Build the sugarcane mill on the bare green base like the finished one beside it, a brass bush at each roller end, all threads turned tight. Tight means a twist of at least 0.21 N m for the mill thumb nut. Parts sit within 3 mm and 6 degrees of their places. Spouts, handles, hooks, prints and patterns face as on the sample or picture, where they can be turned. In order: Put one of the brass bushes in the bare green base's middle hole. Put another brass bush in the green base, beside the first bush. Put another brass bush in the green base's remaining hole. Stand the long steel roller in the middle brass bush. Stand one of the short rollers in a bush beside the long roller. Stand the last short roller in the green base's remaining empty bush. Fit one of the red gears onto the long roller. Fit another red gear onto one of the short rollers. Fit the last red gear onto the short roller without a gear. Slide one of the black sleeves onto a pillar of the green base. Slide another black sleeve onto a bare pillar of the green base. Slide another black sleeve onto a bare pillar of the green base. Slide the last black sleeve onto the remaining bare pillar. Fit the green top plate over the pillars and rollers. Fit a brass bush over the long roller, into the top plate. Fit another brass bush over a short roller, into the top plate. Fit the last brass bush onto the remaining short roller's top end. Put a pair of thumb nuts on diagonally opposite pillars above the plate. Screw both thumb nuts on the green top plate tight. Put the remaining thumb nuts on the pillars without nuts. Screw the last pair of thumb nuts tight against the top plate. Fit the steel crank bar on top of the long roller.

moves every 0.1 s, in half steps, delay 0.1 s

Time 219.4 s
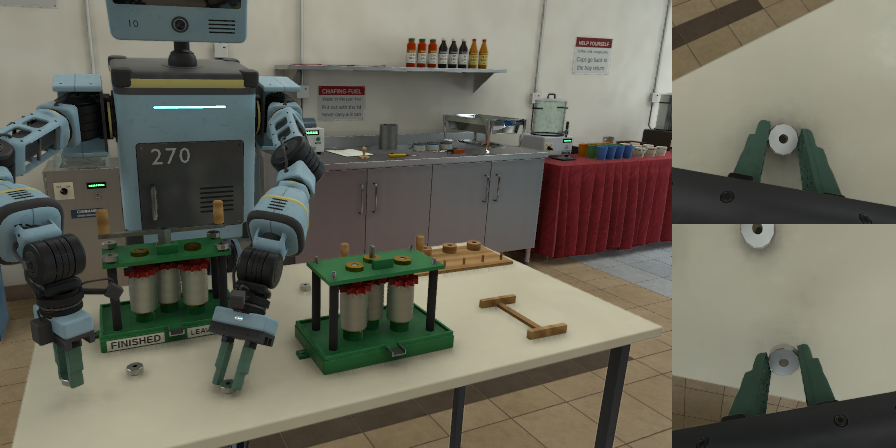C515 R391624452500600500579500438028e337541499 L453629458477582447408500539029e480545552

hold
R500482500 L500484502
R500466500 L500460502
R500460498 L504430499500502500500
R500472502 L507418504
L514406509500504500500
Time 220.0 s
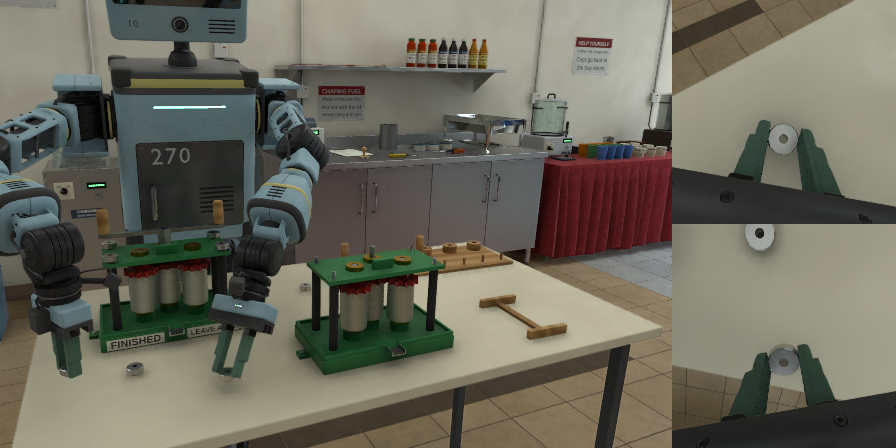C515 R391618452500600500578500438028e335538499 L454619458477582447408500539029e484531551

R500496500 L522402513500506500500
L531406517502506500500
L539408520502506500500
L550414526500506500500
L559422530500506500500
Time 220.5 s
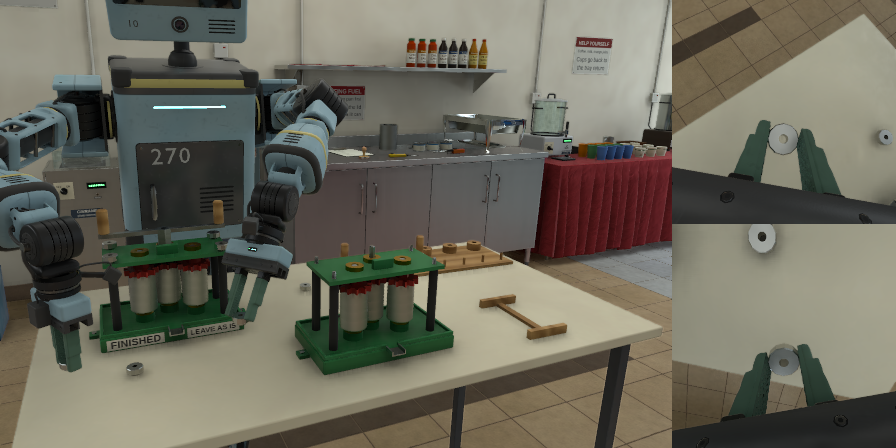C515 R391617452500600500579500438028e335537499 L462593463475582449410500543029e497508557

L569432534500506500500
L574442538500508500500
L579452541500508502500
L583460543502508502500
L587468546502508500500
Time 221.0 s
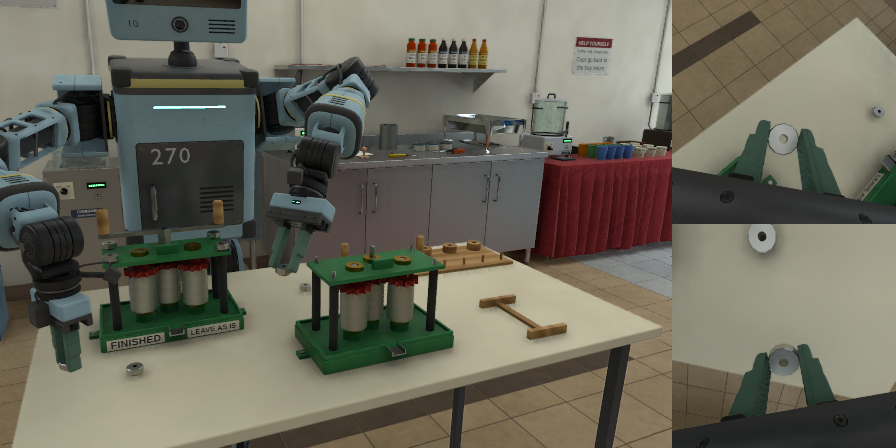C515 R391617452500600500579500438028e335537499 L482577473471582450413500549029e515501571

L589470545500508500500
L589476545500508500500
L589480545500508500500
L587486544500506500500
L583492543500506500500
